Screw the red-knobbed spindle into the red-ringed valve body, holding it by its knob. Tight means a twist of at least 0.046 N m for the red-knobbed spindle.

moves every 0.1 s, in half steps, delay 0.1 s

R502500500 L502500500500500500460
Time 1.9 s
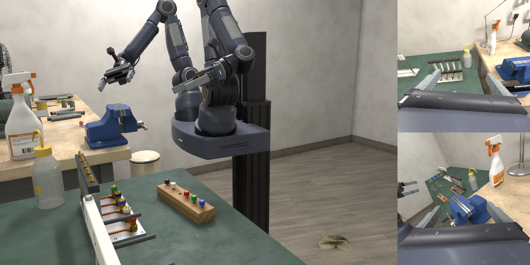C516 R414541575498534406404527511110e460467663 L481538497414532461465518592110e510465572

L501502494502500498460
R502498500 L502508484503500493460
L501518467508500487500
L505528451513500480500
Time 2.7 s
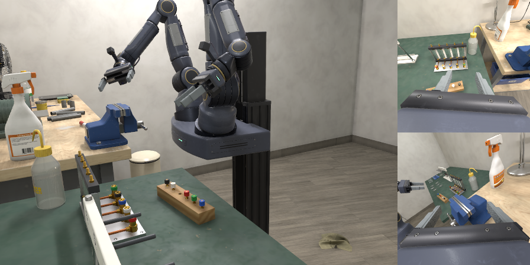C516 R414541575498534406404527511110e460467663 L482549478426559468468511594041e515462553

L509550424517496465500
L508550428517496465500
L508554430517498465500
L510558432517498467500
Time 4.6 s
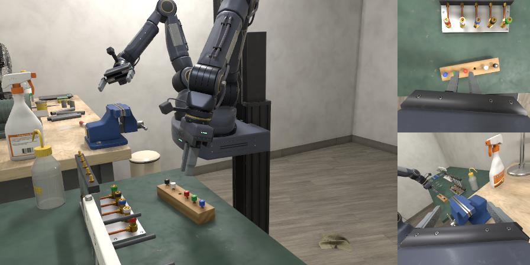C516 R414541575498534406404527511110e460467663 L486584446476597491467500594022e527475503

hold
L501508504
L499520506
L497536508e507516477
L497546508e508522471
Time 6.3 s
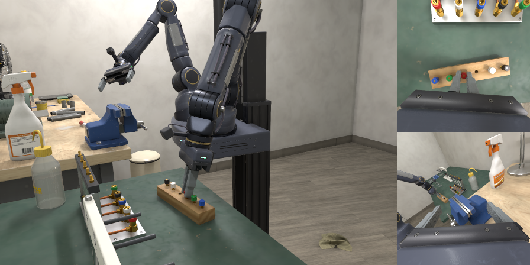C516 R414541575498534406404527511110e460467663 L485599448476597491467500594013e528482494

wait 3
L502484502
L502470502
L500456500
L498444498500496500500
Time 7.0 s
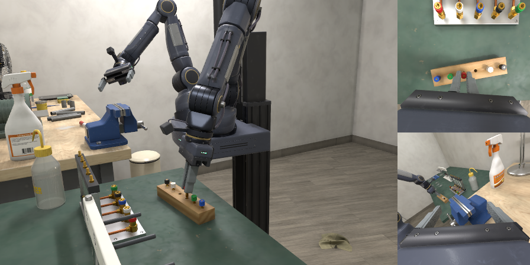C516 R414541574498534406404527511110e460467663 L485595448476597491467500594013e528480496

L486436486500490500500
L469436470500482500500
L453458452500478500500
L438482438500478500500e479528457
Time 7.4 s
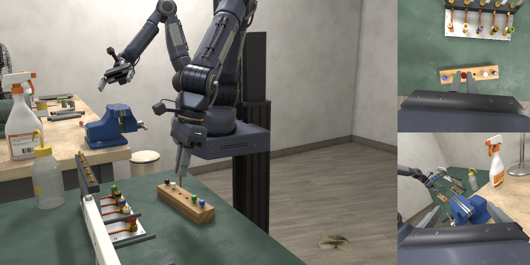C516 R414541575498534406404527511110e460467663 L480582443477597489458500591013e526476502

L434498433500480500500e474540445
L434502433500480500500e464542447
L439502440498480500500e461538453
L446502447498482500500
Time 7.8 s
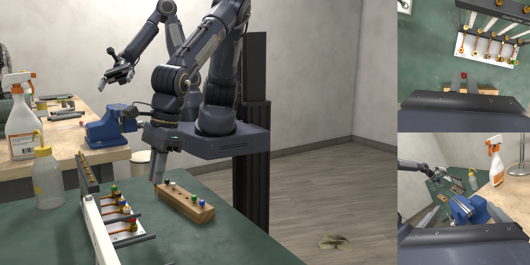C516 R414541574498534406404527511110e460467663 L466582428479597487444499583013e520483491

L460500463498488500500
L477500479
L488498490498498500500
L498498498
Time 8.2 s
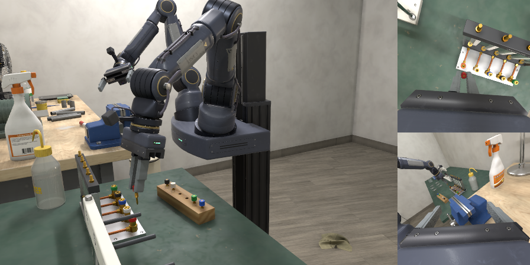C516 R414541574498534406404527511110e460467663 L458583420480597485438500579013e513489485

hold
hold
L498502498
L491510493
L489518494
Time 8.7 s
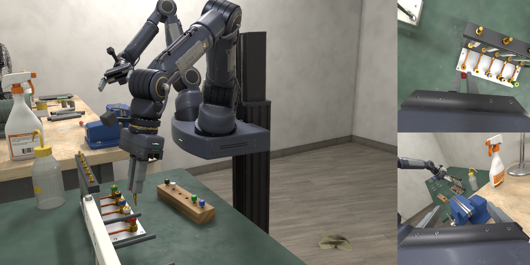C516 R414541575498534406404527511110e460467663 L458583420480597484438500578013e512490484

L493522493500500502500
L497520496
L500518500
L501516504
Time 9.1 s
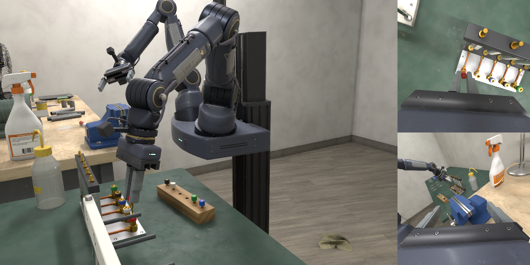C516 R414541574498534406404527511110e460467663 L456588418479597485438499578013e511493482

L501516504
L500514502
L502514502
hold
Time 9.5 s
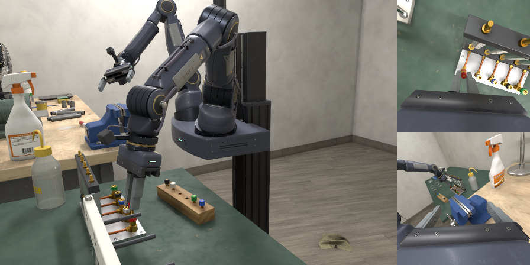C516 R414541574498534406404527511110e460467663 L456592418479597485438499578013e510495480

hold
hold
L502498502500500500510
L502498502500500500509
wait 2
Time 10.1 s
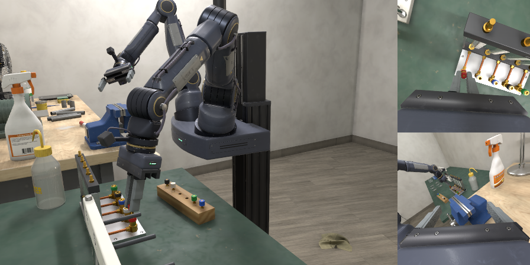C516 R414541575498534406404527511110e460467663 L456593418479597485438499578015e510495480

hold
hold
L501498504502500498500
L501498504503498495500
L500498502507496491500
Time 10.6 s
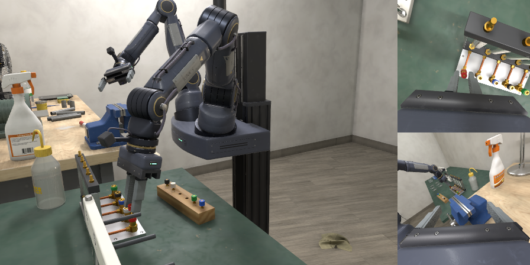C516 R414541574498534406404527511110e460467663 L456593418480597485438499578022e510496480

L500496502512494486500
L500496502515492482500
L500498502515492480500
L502498502514492482500
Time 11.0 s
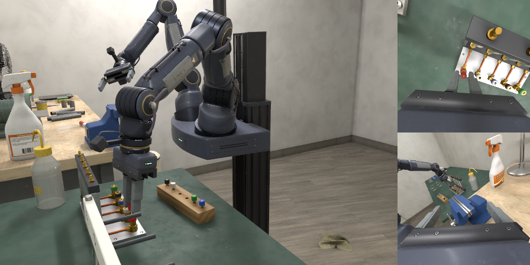C516 R414541574498534406404527511110e460467663 L456593418492600494434499575022e502500478

L503498504508494489500
L503498504505496493500
L500498502
hold
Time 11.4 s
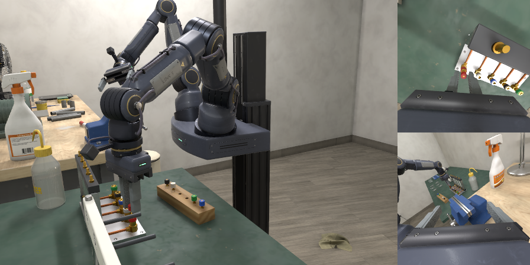C516 R414541574498534406404527511110e460467663 L456593418500600500431500572022e499503476

hold
L500496502500500500487
hold
hold
